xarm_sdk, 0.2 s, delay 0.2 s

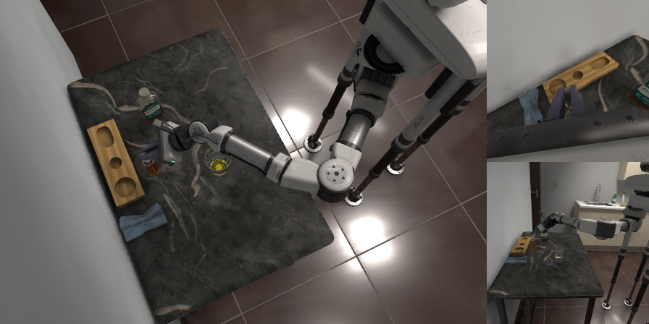R 896 -195 906, 71 -36 -60, -46 -89 -1, 12. Base. Camera 926 329 2102, -20 -27 -94, -84 55 2
arm.set_servo_cartesian([896.2, -195.3, 905.6, -179.1, -52.9, -28.0])
arm.set_gripper_position(93)
base.move(0.0, 0.0, 0.0)

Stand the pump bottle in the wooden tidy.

arm.set_servo_cartesian([940.1, -236.0, 948.9, -179.1, -52.9, -28.0])
arm.set_gripper_position(0)
